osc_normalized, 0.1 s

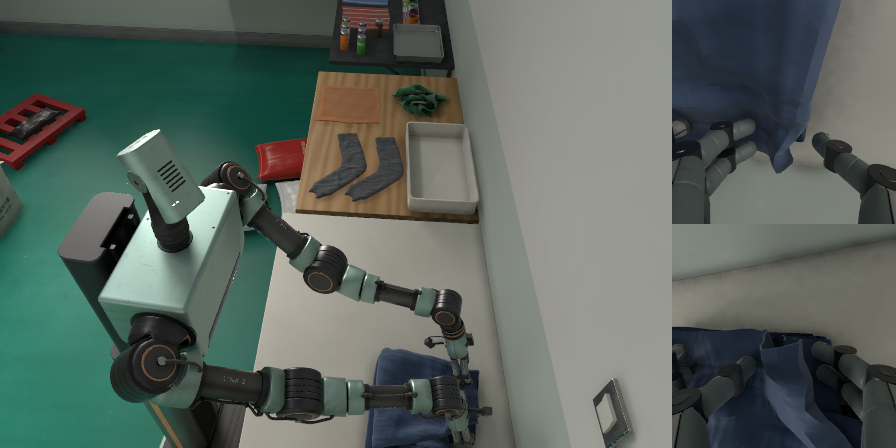R 723 -56 48, 37 18 -91, 6 -98 -16, 53, tips 0 -34 145, 12 33 147, -12 38 146. L 724 85 49, 37 -19 -91, 8 98 -18, 51, tips 0 35 145, 12 -34 147, -12 -33 146. Base. Camera 465 -596 1336, -10 66 -74, 99 16 1

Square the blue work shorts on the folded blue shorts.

[0.000, -0.010, 0.001, -0.016, -0.004, -0.006, 0.16, 0.000, 0.000, 0.000, 0.000, 0.000, 0.000, 0.000, 0.000, 0.000, 0.001, 0.008, 0.000, 0.012, 0.002, 0.007, 0.21, 0.000, 0.000, 0.000, 0.000, 0.000, 0.000, 0.000, 0.000, 0.000, 0.000, 0.000, 0.000]
